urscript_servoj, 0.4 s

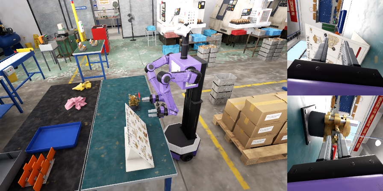R joints 86 -14 41 96 -102 -150 -85, 473 22 91, 99 -15 0, 5 34 94, 16. L joints 108 5 -10 125 -74 141 37, 479 276 119, 98 -18 0, 0 0 -100, 36. Torso joints 819. Base. Camera 734 1254 982, -18 -81 -55, -97 25 -6
servoj([1.4964, -0.2476, 0.7083, 1.6725, -1.7828, -2.6234, -1.4751]) # right
rq_move(211) # right
servoj([1.8786, 0.0909, -0.1764, 2.1901, -1.2854, 2.4578, 0.6484]) # left
rq_move(158) # left
set_torso([0.819])
set_base([0.000, 0.000, 0.0000])

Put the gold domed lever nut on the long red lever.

servoj([1.5029, -0.2541, 0.7029, 1.6482, -1.8048, -2.5778, -1.5108]) # right
rq_move(254) # right
